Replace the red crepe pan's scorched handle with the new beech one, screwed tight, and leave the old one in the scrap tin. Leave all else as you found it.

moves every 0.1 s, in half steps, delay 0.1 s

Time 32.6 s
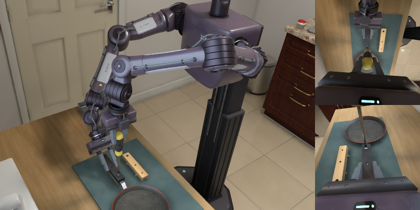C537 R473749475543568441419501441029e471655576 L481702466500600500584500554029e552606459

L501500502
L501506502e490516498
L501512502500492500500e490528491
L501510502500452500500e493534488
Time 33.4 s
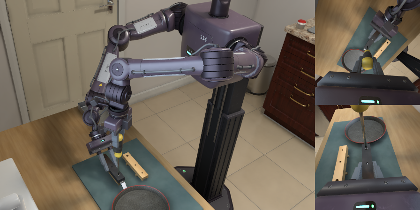C537 R473749475543568441419501441029e471655576 L480704466500600500531500595029e552613456

L502502500500386500500e493506502
L502502500500384500500e493504504
L504502501500384500500e492500506
L504502501500386500500
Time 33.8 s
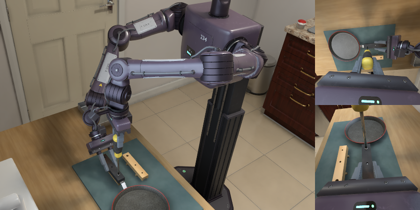C537 R473749475543568441419501441029e471655576 L480704465500600500446500584029e552615455

L504502501500386500500e491504504
L504502501500386500500e493502504
L504502501500386500500e493502504
L504502501500386500500e493502504
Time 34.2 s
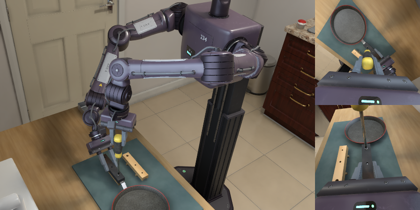C537 R473749475543568441419501441029e471655576 L481704465500600500401500513029e552614455

L504502501500386500500e493502504
L503502503500386500500e493502504
L503502503500386500500e493506502
L503502503500386500500e493504504
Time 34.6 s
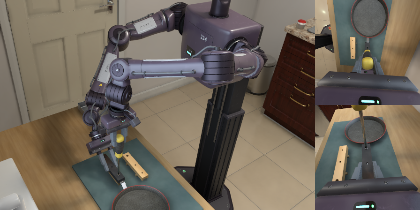C537 R473749475543568441419501441029e471655576 L481704465500600500426500433029e553614455

L503502503500384500500e493506502
L503502503500384500500e493504502
L501502502500386500500e494510500
L501502502500386500500e493504504
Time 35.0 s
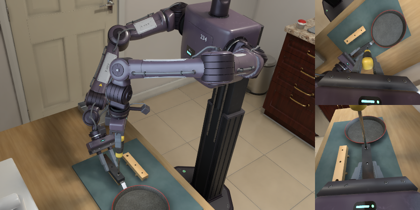C537 R473749475543568441419501441029e471655576 L481704465500600500505500400029e553614455

L501500502500394500500
L503494503500436500500
L503486503500486500500
L501486502500544500500e495482511
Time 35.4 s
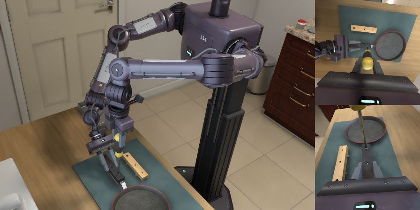C537 R473749475543568441419501441029e471655576 L481703465500600500561500421029e553616454

L501494502500590500500e494476515
L502498500500610500500
L502498500500612500500
L501496502500612502500
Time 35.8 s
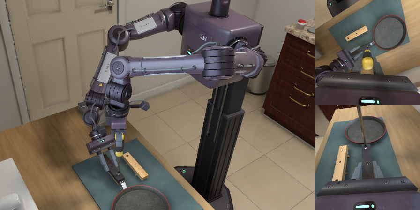C537 R473749475543568441419501441029e471655576 L481702465501600500497501400029e553611456

L501498502500614502500
L502498500500614500500
L500498500498612500500e489498510
L500498502498612500500e491508504
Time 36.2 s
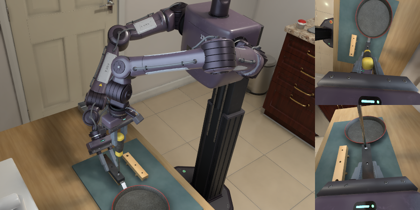C537 R473749475543568441419501441029e471655576 L481702465500600500429501430029e553607458

L501498502500614500500
L501498502500614500500e492500506
L501498502500614500500e491508502
L501498502500612500500e493506502
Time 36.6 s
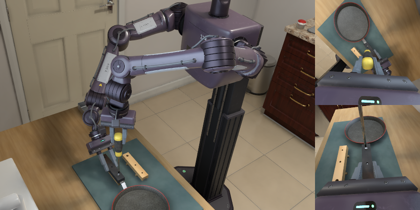C537 R473749475543568441419501441029e471655576 L481702465500600500400500509029e552607459

L499498504500614500500e493504504
L501498504500614500500e493506502
L501498504500614500500e494508500
L501498502500614500500
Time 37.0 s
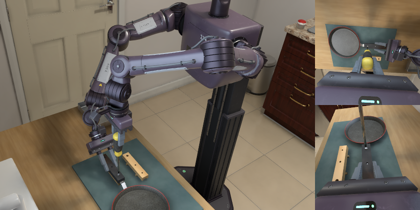C537 R473749475543568441419501441029e471655576 L480702465500600500452500588029e552607459

L503498503500612500500e493502504
L503498505500612500500e496506501
L503498503500614500500e494506500
L503498503500614500500
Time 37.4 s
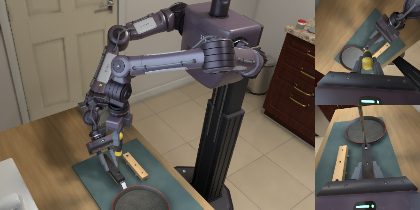C537 R473749475543568441419501441029e471655576 L481702466500600500537500593029e552607459

L503498503500606500500e493504502
L503498503500566500500
hold
hold
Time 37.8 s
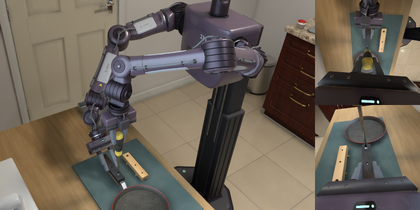C537 R473749475543568441419501441029e471655576 L481702466500600500584500554029e553607458

L501498502500500500500
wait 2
L503506503
L503514503500492500500
L501510502500452500500
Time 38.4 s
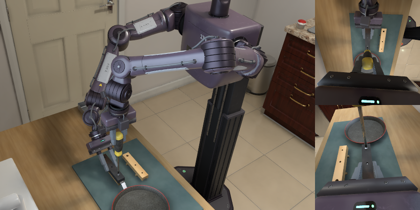C537 R473749475543568441419501441029e471655576 L481703466500600500584500554029e552608458

L501502502500408500500
L502502500500390500500
L502502499500386500500
L502502499500386500500e492518498
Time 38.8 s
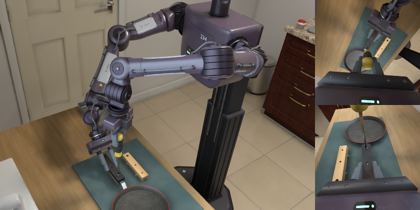C537 R473749475543568441419501441029e471655576 L481704466500600500541500591029e552612456

L502502500500386500500
L502502500500384500500e493506504
L502502500500384500500e493504504
L504502501500386500500e493502504
